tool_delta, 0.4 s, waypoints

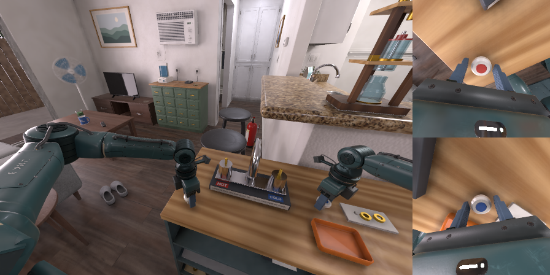R 423 467 326, -1 100 1, 89 1 45, 54. L -64 465 348, 1 100 0, 45 0 -89, 56. Base. Camera 494, 0 51 86, 100 0 0

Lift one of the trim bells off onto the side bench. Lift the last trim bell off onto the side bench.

R563443403500500500518 L594486409500500500516 B500500500
